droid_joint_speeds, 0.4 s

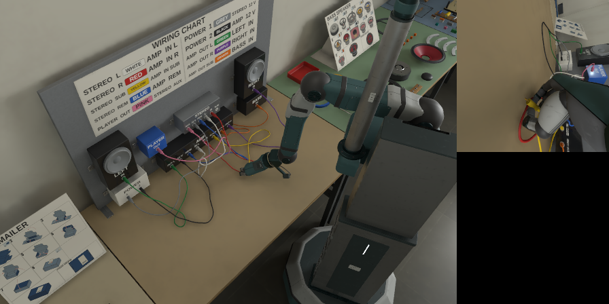R joints -97 76 102 -47 -50, 5 541 2, 41 41 -81, -71 71 0, 1, tips 17 33 106, 18 57 108, 7 43 72. Torso joints 803. Base. Camera -948 240 1326, 59 24 -77, 38 -93 0

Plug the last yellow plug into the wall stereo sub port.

[0.02, -0.07, -0.04, 0.31, 0.41, 1.00, 0.000, 0.000, 0.000, 0.000, -0.002, -0.001, 0.000, 0.000, -0.002, 0.000, 0.000, 0.000, 0.000]
